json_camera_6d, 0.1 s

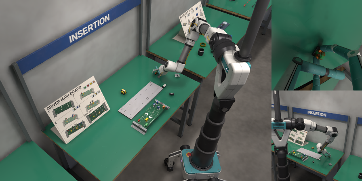R 183 -150 2242, -30 13 95, -36 -93 2, 43, tips 0 53 154, 14 7 202, -13 6 202. Base. Camera 1513, 0 -70 -71
{"arm": {"position": [0.183, -0.150, 2.242], "rotation": [-0.887, 0.331, -0.322, -0.355, -0.935, 0.018], "gripper": 0.043, "thumb": [0.000, 0.053, 0.154], "index": [0.014, 0.007, 0.202], "middle": [-0.013, 0.006, 0.202]}, "base": [0.000, 0.000, 0.000]}

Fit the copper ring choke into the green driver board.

{"arm": {"position": [0.183, -0.153, 2.239], "rotation": [-0.887, 0.331, -0.322, -0.355, -0.935, 0.018], "gripper": 0.028, "thumb": [0.000, 0.053, 0.154], "index": [0.008, 0.005, 0.200], "middle": [-0.007, 0.006, 0.200]}, "base": [0.000, 0.000, 0.000]}
